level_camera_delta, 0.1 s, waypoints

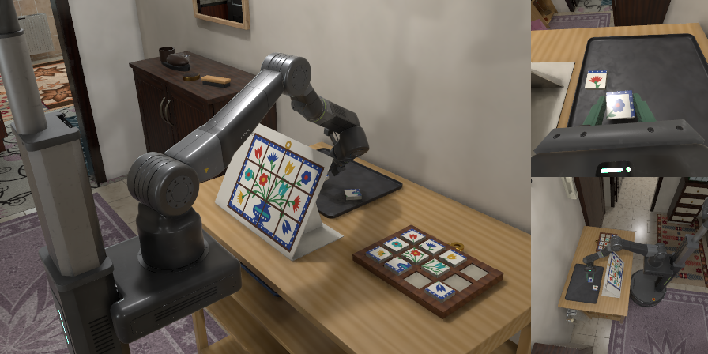R 134 798 1600, -45 70 55, 77 -1 63, 49. Base. Camera 854, -3 45 89, 100 6 0

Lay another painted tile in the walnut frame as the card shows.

R536476447498519503490 B500500500
